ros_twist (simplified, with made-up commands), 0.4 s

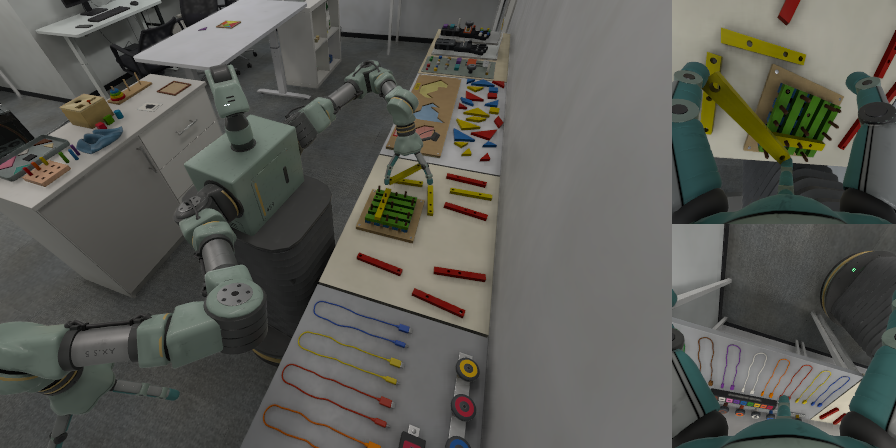R 165 -586 198, 0 0 -100, 0 100 0, 142, tips 0 -108 127, 96 55 129, -96 55 129. L 405 344 125, 32 -15 -94, 84 -42 35, 142, tips 0 80 146, 81 -41 141, -80 -40 142. Base. Camera 621 -488 838, -36 55 -75, 87 49 -5

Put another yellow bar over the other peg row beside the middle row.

right_twist: {linear: {x: 0.000, y: 0.000, z: 0.000}, angular: {x: 0.00, y: 0.00, z: 0.00}}
right_gripper: {position: 0.142}
right_thumb: {thumb_x: 0.000, thumb_y: 0.000, thumb_z: 0.000}
right_index: {index_x: 0.000, index_y: 0.000, index_z: 0.000}
right_middle: {middle_x: 0.000, middle_y: 0.000, middle_z: 0.000}
left_twist: {linear: {x: 0.048, y: -0.104, z: -0.005}, angular: {x: -0.01, y: 0.01, z: 0.71}}
left_gripper: {position: 0.142}
left_thumb: {thumb_x: 0.000, thumb_y: 0.000, thumb_z: 0.000}
left_index: {index_x: 0.000, index_y: 0.000, index_z: 0.000}
left_middle: {middle_x: 0.000, middle_y: 0.000, middle_z: 0.000}
cmd_vel: {linear: {x: 0.000, y: 0.000}, angular: {z: 0.000}}
